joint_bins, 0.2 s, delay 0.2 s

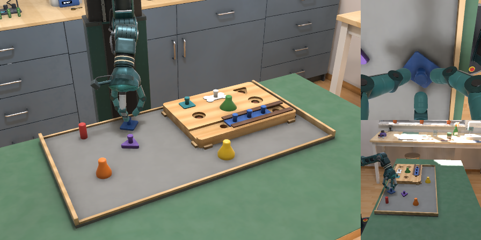R joints 11 -14 124 -9 -71 -166, 350 -68 57, 0 0 -100, -91 42 0, 29, tips 0 -23 152, 20 11 152, -20 11 152. Torso joints 757. Base. Camera 1495 -284 699, -82 28 -50, 33 94 -2

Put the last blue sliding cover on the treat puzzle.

128 128 126 128 130 128 51 128 128 128 128 128 128 128 128 128 128 128 128 128
